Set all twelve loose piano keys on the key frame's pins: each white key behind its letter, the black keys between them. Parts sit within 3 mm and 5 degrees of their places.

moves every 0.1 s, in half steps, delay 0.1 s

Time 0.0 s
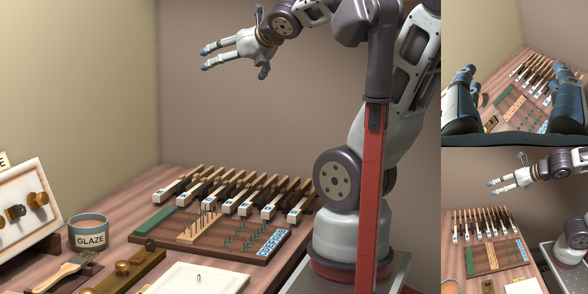C517 R510573673456553573590521538126t518426647i518574647m482574647r482426647e600519560

hold
R501504504500500498500t500504500i500496500m500496500r500504500
R505510512500498492500t500507500i500493500m500493500r500507500
R509520523501498486500t500510500i500490500m500490500r500510500
R511528532501496480500t500510500i500490500m500490500r500510500
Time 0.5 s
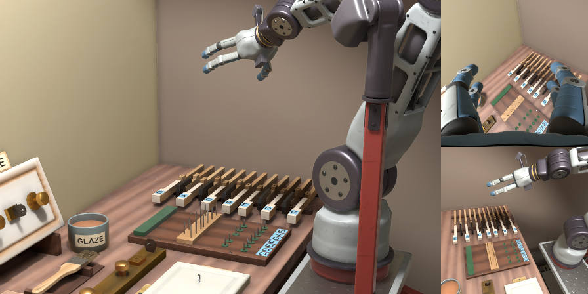C517 R510575675458555572590518539121t518432647i518568647m482568647r482432647e598518560

R511530532501494478500t500509500i500490500m500490500r500510500
R507518520501496486500t500507500i500489500m500489500r500511500
Rt500505500i500489500m500489500r500511500
Rt500505500i500489500m500489500r500511500
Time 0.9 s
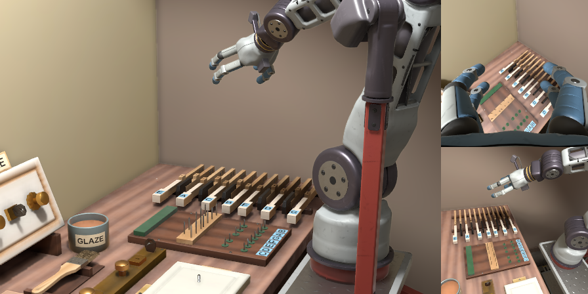C517 R512580680462559572591507542097t518443647i518555647m482555647r482445647e592516563

Rt500506500i500489500m500489500r500511500
Rt500507500i500489500m500489500r500511500
Rt500508500i500489500m500489500r500511500
Rt500509500i500489500m500489500r500511500
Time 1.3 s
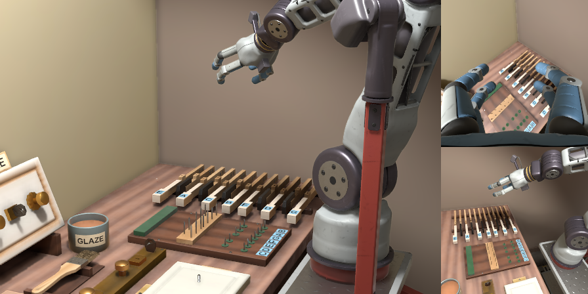C517 R512580680462559572591507542076t518450647i518543647m482543647r482457647e592516563

Rt500509500i500488500m500488500r500512500
Rt500509500i500488500m500488500r500512500
Rt500509500i500488500m500488500r500512500
Rt500510500i500488500m500488500r500512500
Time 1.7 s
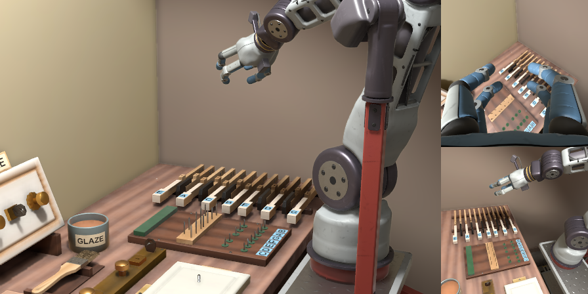C517 R512580680462559572591507542052t518461647i518529647m482529647r482471647e592516563

Rt500510500i500488500m500488500r500512500
Rt500511499i500494499m500494499r500506499
Rt500511499i500494499m500494499r500506499
Rt500511500
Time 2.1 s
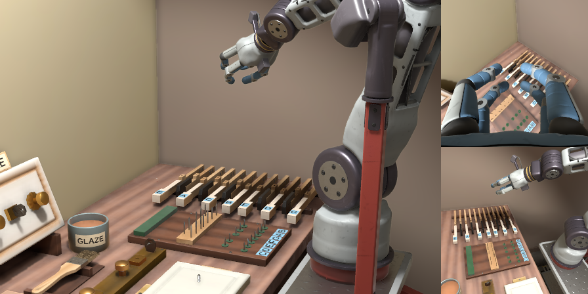C517 R512580680462559572591507542028t518474647i518518647m482518647r482482647e592516563

Rt500503500i500498500m500498500r500502500
Rt500504498i500490497m500490497r500510497
Rt500502500i500499500m500499500r500501500
Rt500504501
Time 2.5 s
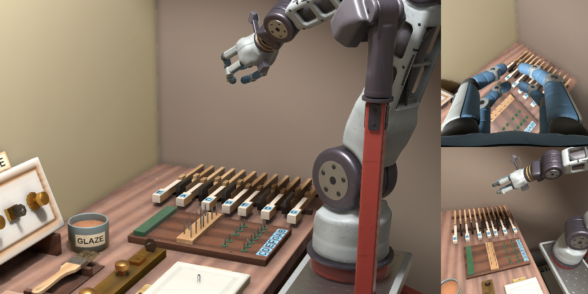C517 R512580680462559572591507542014t518481646i518512645m482512645r482488645e592516563

Rt500502501
R498502500500498498500i500499500m500499500r500501500
R486508497500492494500t500502500i500501501m500501501r500499501
R470516495501486488500
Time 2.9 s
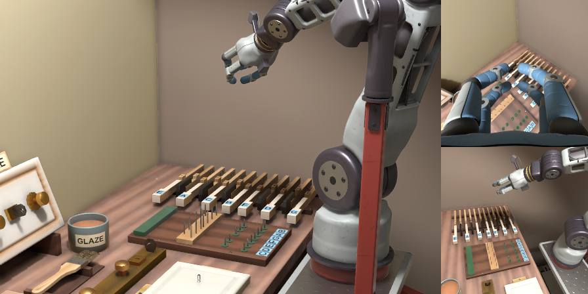C517 R512580680462559572590506543013t518484647i518513646m482513646r482487646e592516563

R452528492502476482500t500501500
R440538491502468474500i500501500m500501500r500499500
R433548496502460466500
R431556503506454460500
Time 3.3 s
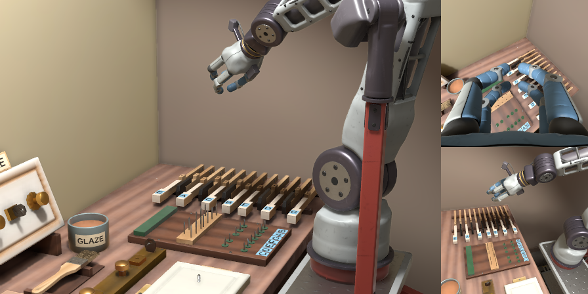C517 R500587678459565564578489561013t518485647i518514647m482514647r482486647e587512574

R436564515507454456500
R448568526507454454500
R465566541505458454500
R481564553505460454500
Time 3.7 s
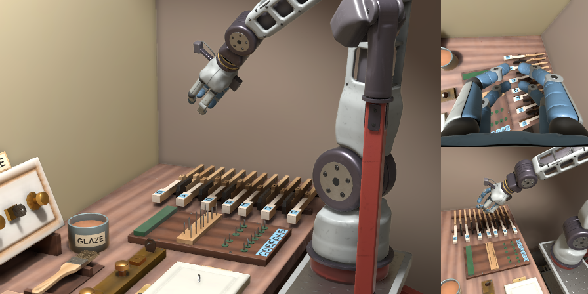C517 R489601683463575554548466581013t518485647i518515647m482515647r482485647e572509590

R497564563505462454500
R507562572503464455500
R519560579500466459500
R527558583498468460500
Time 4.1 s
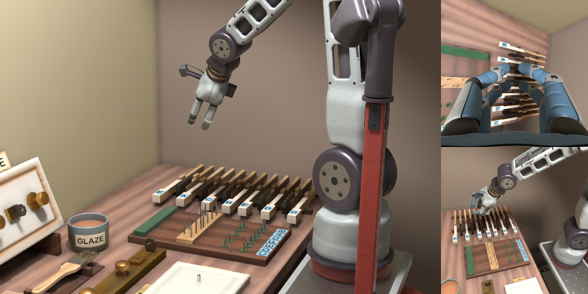C517 R490613695473583548518455588013t518485647i518515647m482515647r482485647e561509602

R537558583498468460500
R541556582495466462500
R544550581492464465500
R544544581489462468500
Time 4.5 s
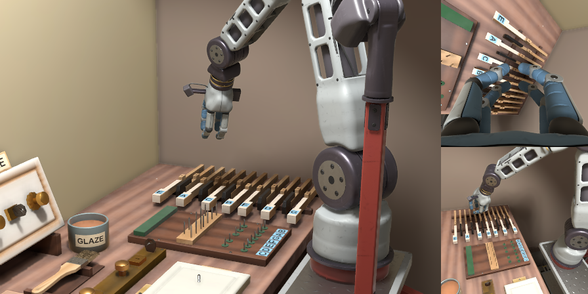C517 R498625712486591540485458590013t518485647i518515647m482515647r482485647e551513619

R545538577487462470500
R544534573484460471500
R539534567483456475500
R533538564483454479500
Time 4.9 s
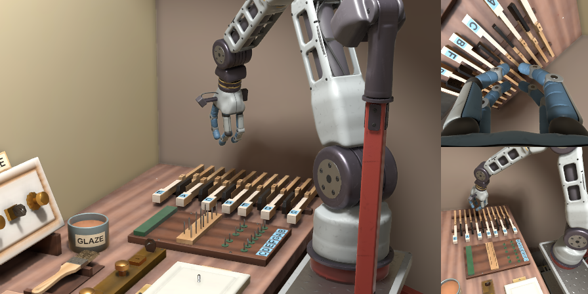C517 R507633727496596528453474584013t518485647i518515647m482515647r482485647e546520636

R528542561482452483500
R523544557479452486500
R516548551480452489500
R511548546481454493500
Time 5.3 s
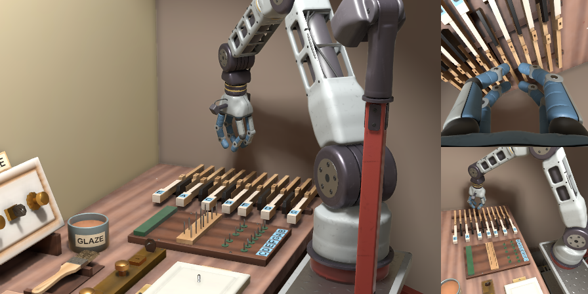C517 R513642738500599513426491566013t518485647i518515647m482515647r482485647e544529652

R507544537484458496500
R505538530488466499500
R501528521492476500500
R500522515494484500500
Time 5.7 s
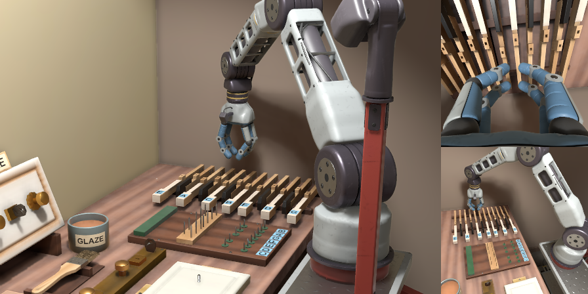C517 R514651746500600502410499543013t518485647i518515647m482515647r482485647e542541666

R500514506496490501500
R501510504
R500508500
R500506500
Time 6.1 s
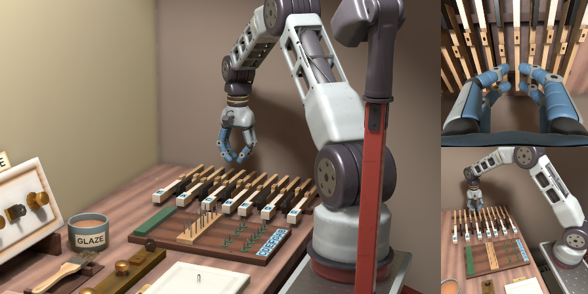C517 R514653746500600500408500539013t518485647i518515647m482515647r482485647e542544668

hold
hold
hold
R497522503
R495546505
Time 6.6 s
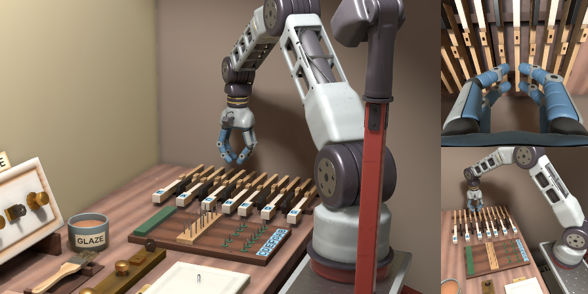C517 R514654746500600500408500539013t518485647i518515647m482515647r482485647e542544668

R494560507500498498500
R494554507
R495542505
R498530501
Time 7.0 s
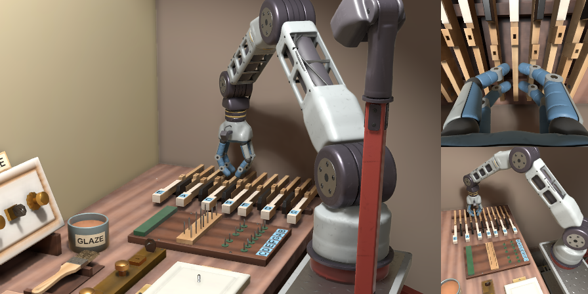C517 R513665748500600500408500538013t518485647i518515647m482515647r482485647e540549672

R500518500
R500514500
hold
hold
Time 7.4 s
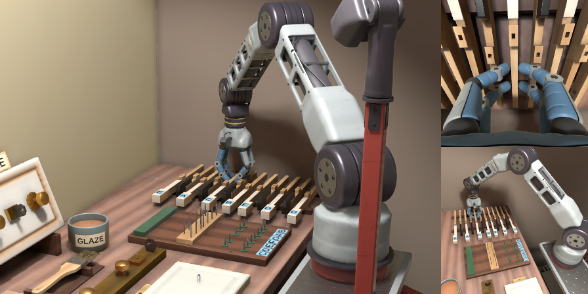C517 R513669748500600500408500538013t518485647i518514647m482515647r482486647e539552674

hold
Rt500502500i500498500m500498500r500502500
Rt500505500i500495500m500495500r500505500
hold
R500502500t500505500i500495500m500495500r500505500
Rt500504498i500493497m500493497r500506497
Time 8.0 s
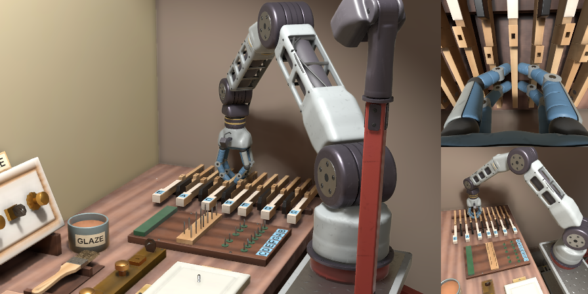C517 R513669748500600500408500538009t518488647i518513647m482512647r482488647e539552674

R500502500t500511495i500484492m500484492r500516492
Rt500517491i500475486m500475486r500525486
Rt500518491i500475486m500475486r500526486
R500498500t500517491
R500492500r500525487
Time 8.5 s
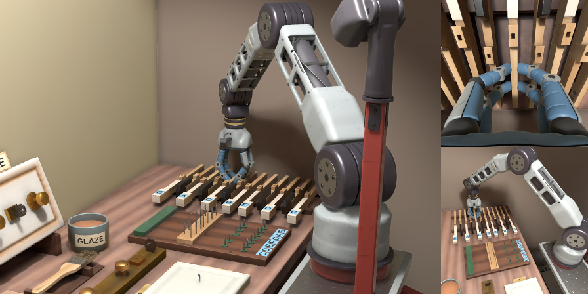C517 R513669748500600500408500538005t518489646i518511646m482510646r482489646e539552674

R500484500m500476487
R500470500
R499458498500498500500
R492448482500492500500
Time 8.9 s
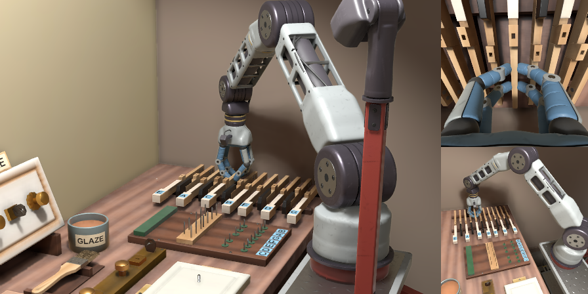C517 R513665748500600500407500538005t518490646i518511646m482510646r482489646e540549672

R484446463500484502500
R476452440500472502500
R469462424500464500500
R464472415498460500500
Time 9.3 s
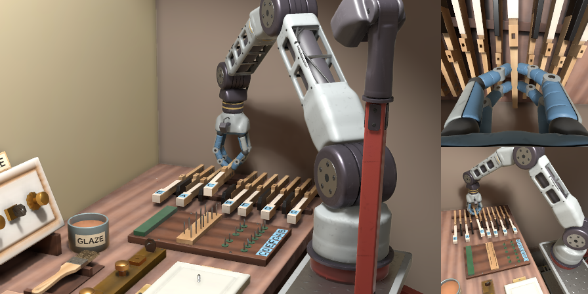C517 R509655739499600501403499524005t518490646i518511646m482510646r482489646e539539663

R463482410498460500500
R463492410498460500500
R463496410500460500500
R463500410500460500500
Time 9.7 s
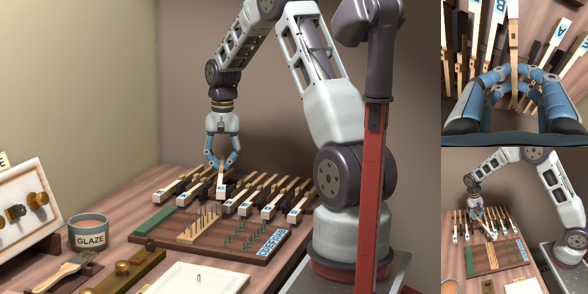C517 R502651721500600500400500496005t518490646i518511646m482510646r482489646e537531652

R463500410498460500500
R460500412498460500500
R463500410498460500500
R463500410500460500500
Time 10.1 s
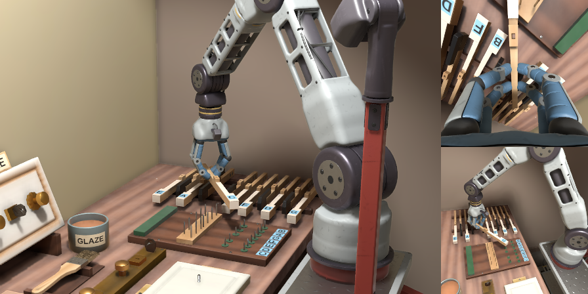C517 R495651705500600500404500471005t518490646i518511646m482510646r482489646e535527644

R463500410500460500500
R463500410498458500500
R463500410498458500500
R462500412498460501500
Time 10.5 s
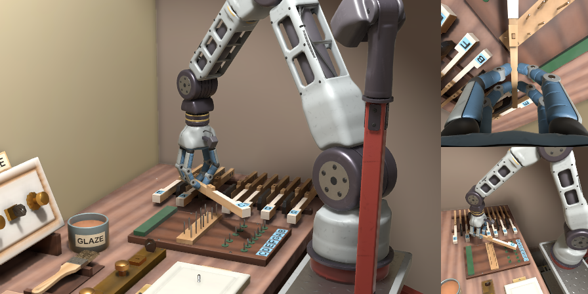C517 R487651687500600500416501445005t518490646i518511646m482510646r482489646e532523634

R462498412498460501500
R462500412498460500500
R463502410500460500500
R464504413500460500500
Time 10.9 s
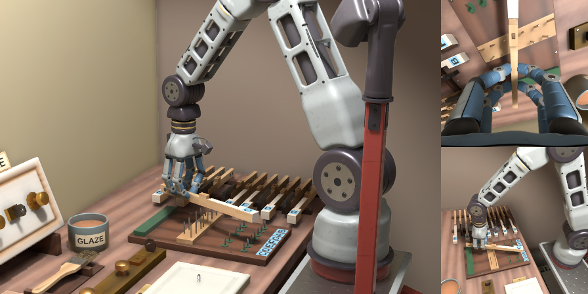C517 R479651669500600500435500424005t518490646i518511646m482510646r482489646e530521626

R465504417500462500500
R472506431498468500500
R478506449498478500500
R488506474498488501500
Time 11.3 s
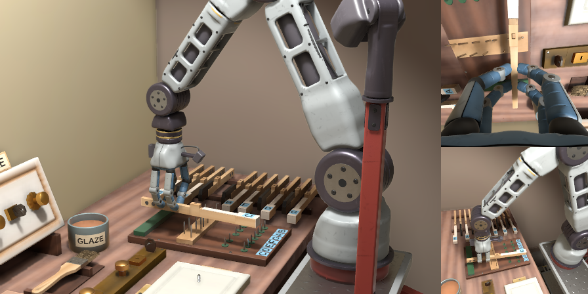C517 R472652652501600500458501409005t518490646i518511646m482510646r482489646e527520618

R494504490
R500502500
R500502500
hold
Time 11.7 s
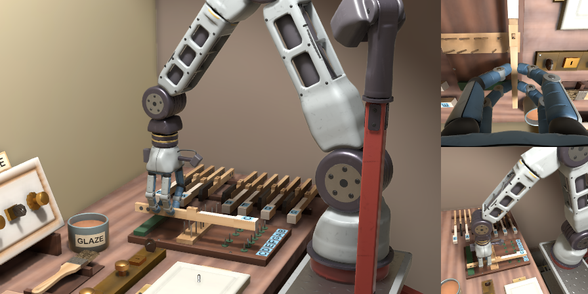C517 R470654648500600499462499407005t518490646i518511646m482510646r482489646e526520617

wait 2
R500502500
R500506502500500498500
R497510503
R495510503
